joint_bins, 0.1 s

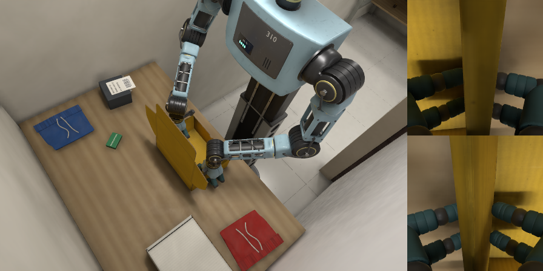R joints -3 23 -45 92 14 -74 -46, 285 -142 17, 0 -2 -100, 1 100 -2, 21, tips 19 -14 109, 19 23 109, -19 23 109, -19 -12 109. L joints -6 11 -40 85 0 -78 -50, 286 114 8, 0 10 -99, 1 99 10, 4, tips 19 5 107, 19 -15 106, -19 -15 106, -19 5 106. Torso joints 923. Base. Camera 693 360 1129, -39 -33 -86, -78 62 12

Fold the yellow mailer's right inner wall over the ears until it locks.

128 128 128 128 128 129 128 15 128 131 125 128 122 125 128 122 125 128 133 124 128 128 128 128 128 128 128 0 128 128 128 128 128 128 128 128 128 128 128 128 128 128 128 128
